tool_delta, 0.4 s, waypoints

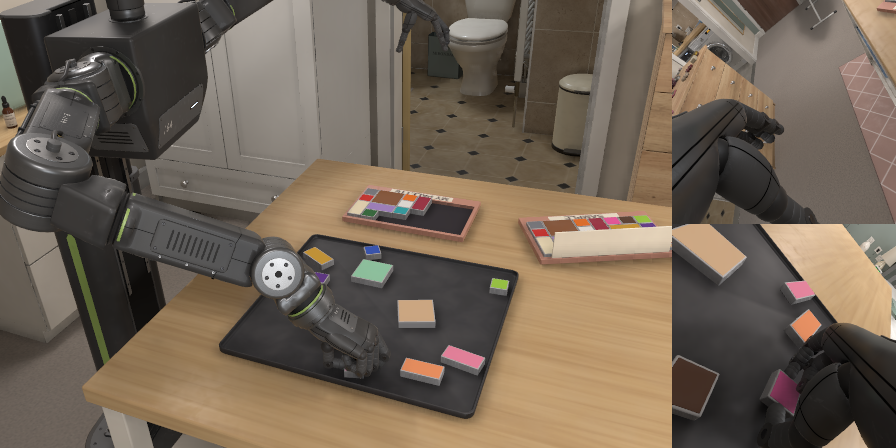R -3 640 688, 0 100 -1, 99 0 -17, 14, tips 14 20 90, 15 57 91, 5 37 62, -8 34 55, -18 33 50. L 170 405 1447, 0 100 0, -100 0 3, 81, tips 13 10 103, 18 -89 104, 3 -90 105, -11 -90 102, -24 -88 86. Base. Camera 1496, -2 50 86, 100 5 0

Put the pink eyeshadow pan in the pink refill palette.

R500500490500501501486t501508499i501493498m500500496r500500496l501500497 L500500500 B500500500
